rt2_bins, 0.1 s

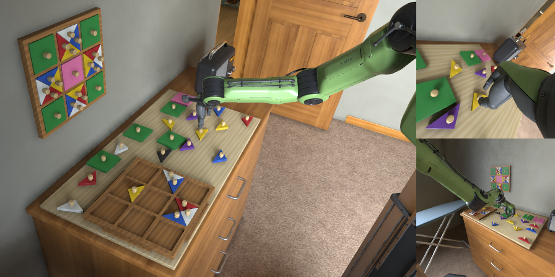R 403 -567 74, -1 -3 -100, -14 -99 3, 13, tips 15 27 124, 16 66 126, 6 43 74, -10 40 66. Base. Camera 679 431 802, -24 -75 -61, -97 21 11

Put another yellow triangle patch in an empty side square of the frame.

0 127 128 121 131 127 128 220 128 128 128 128 128 128 128 128 128 128 128 128 128 128 128
